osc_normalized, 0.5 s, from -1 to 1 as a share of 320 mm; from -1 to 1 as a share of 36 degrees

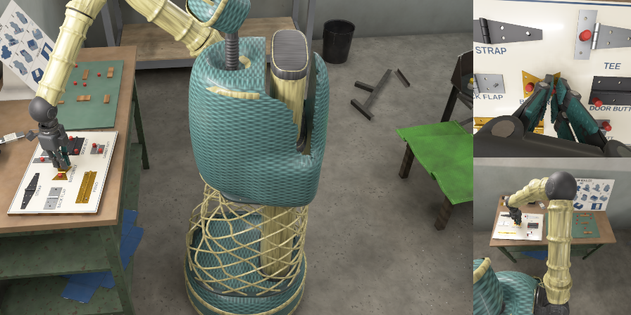R 644 127 52, -1 0 -100, -19 -98 1, 8. Base. Camera -41 1354 1208, 4 -74 -67, -100 -5 0

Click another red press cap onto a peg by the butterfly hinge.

[-0.001, 0.002, -0.036, 0.000, 0.000, 0.000, 0.92, 0.000, 0.000, 0.000]
